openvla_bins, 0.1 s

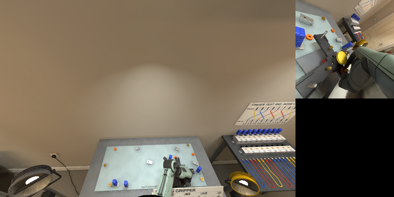R 268 618 815, 6 93 37, 96 -15 23, 9, tips 22 36 129, 24 74 131, 8 53 81, -13 50 72. Base. Camera 1068, 0 -80 -60

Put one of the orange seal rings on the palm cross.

128 129 129 128 128 128 0 128 128 128 128 128 128 128 128 128 128 128 128 128 128 128
